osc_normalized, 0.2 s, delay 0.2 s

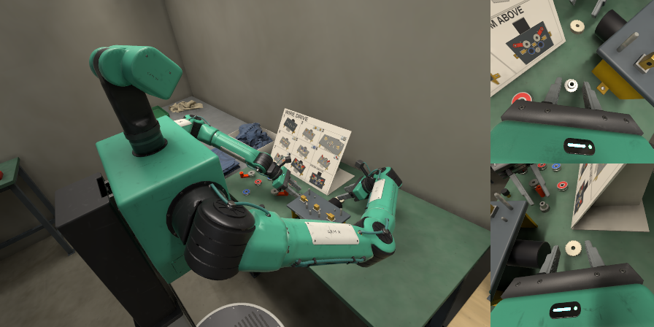R 693 -22 52, -18 73 -66, 97 24 1, 51. L 572 134 41, 41 -52 -74, -78 -62 0, 42. Base. Camera -4 -575 851, 37 74 -56, 82 -54 -18

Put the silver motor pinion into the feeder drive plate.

[0.000, 0.000, 0.000, 0.000, 0.000, 0.000, 0.08, -0.002, 0.000, -0.011, 0.000, -0.005, -0.001, 0.24, 0.000, 0.000, 0.000]
